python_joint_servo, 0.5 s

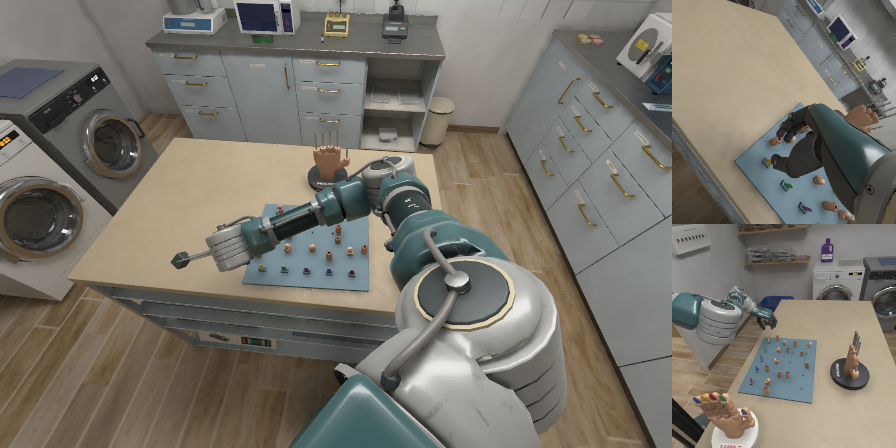R joints 55 44 -83 107 22 -85 98, 529 -163 99, 2 -3 -100, 87 -49 3, 27, tips 15 25 124, 24 67 125, 6 67 125, -10 40 66, -22 39 60. Torso joints 884. Base. Camera 104 -58 717, 41 -44 -80, -73 -68 0
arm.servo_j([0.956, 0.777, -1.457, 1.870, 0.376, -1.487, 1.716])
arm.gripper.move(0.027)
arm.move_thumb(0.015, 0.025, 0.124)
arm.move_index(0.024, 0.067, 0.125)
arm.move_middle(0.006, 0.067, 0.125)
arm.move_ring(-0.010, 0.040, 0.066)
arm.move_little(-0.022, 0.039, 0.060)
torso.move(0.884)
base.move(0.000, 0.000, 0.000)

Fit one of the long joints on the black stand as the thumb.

arm.servo_j([0.962, 0.787, -1.447, 1.855, 0.389, -1.473, 1.703])
arm.gripper.move(0.026)
arm.move_thumb(0.015, 0.027, 0.125)
arm.move_middle(0.007, 0.067, 0.125)
arm.move_ring(-0.010, 0.041, 0.066)
arm.move_little(-0.021, 0.039, 0.060)
